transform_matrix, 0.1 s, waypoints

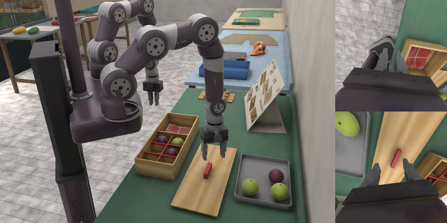R 394 -203 119, 0 0 -100, -99 14 0, 63. L 301 310 140, 0 0 -100, 80 -60 0, 22. Base. Camera -51 -1064 809, 26 85 -46, 95 -32 -4
right matrix: -0.136 -0.991 0.001 0.394 -0.991 0.136 0.004 -0.203 -0.004 -0.001 -1.000 0.119; gripper: 0.063
left matrix: 0.603 0.798 -0.004 0.301 0.798 -0.603 0.000 0.310 -0.003 -0.003 -1.000 0.140; gripper: 0.022
base: 0.000 0.000 0.000

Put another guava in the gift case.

right matrix: -0.213 -0.977 0.009 0.447 -0.977 0.213 0.001 -0.286 -0.003 -0.009 -1.000 0.109; gripper: 0.066
left matrix: 0.596 0.803 -0.012 0.300 0.803 -0.596 0.001 0.309 -0.006 -0.010 -1.000 0.140
